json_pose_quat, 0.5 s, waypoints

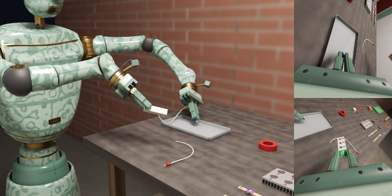R 613 83 147, 70 29 -65, 68 -53 50, 24. L 637 365 44, 55 -50 -67, -11 -84 53, 9. Camera 1296 -704 436, -64 73 -24, 76 65 -1
{"right": {"position": [0.613, 0.083, 0.147], "rotation": [0.069, 0.771, 0.480, 0.413], "gripper": 0.024}, "left": {"position": [0.637, 0.365, 0.044], "rotation": [0.281, 0.913, 0.028, 0.295], "gripper": 0.009}}

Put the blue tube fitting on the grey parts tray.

{"right": {"position": [0.612, 0.084, 0.147], "gripper": 0.000}, "left": {"position": [0.637, 0.365, 0.035], "rotation": [0.257, 0.911, -0.046, 0.319], "gripper": 0.000}}
